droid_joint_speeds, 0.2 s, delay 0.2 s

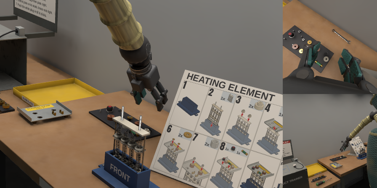R joints 127 13 23 91 135 13 11, 933 -81 126, 49 28 -83, 48 -88 -1, 67. Torso joints 595. Camera 169 -1254 646, 49 80 -34, 86 -50 9

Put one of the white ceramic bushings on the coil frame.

[-0.29, 0.23, 0.26, -0.08, -0.21, 0.08, -0.38, 0.73, 0.000]
